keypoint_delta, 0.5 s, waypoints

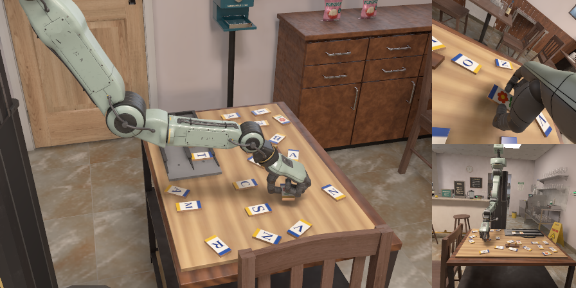R 231 905 1187, 2 100 9, 100 -2 -1, 18, tips 23 30 129, 23 81 130, 8 53 79, -14 50 71. Base. Camera 944, 1 52 85, 100 -1 0

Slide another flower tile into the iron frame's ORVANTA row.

R411479531521499506488500491t500505498i501493498m500501497r500501497 B500500500
